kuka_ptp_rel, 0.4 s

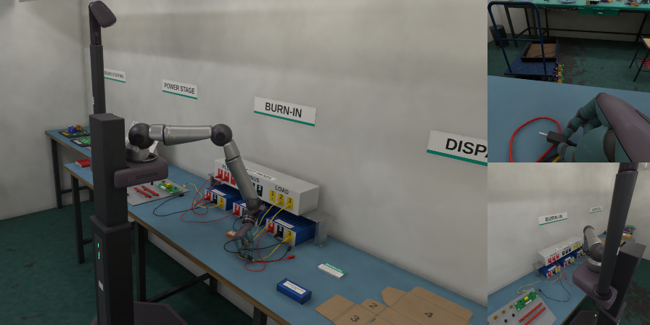R joints 43 86 -3 66 127 -59 17, 295 -480 29, -7 -57 -82, -99 13 0, 0, tips 15 38 124, 16 60 125, 7 45 63, -10 42 56, -22 42 51. Torso joints 859. Base. Camera -727 -1516 887, 65 70 -29, 74 -67 5

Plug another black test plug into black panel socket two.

PTP_REL {A1 -0.07, A2 0.64, A3 0.09, A4 -0.45, A5 -0.08, A6 0.01, A7 0.26}
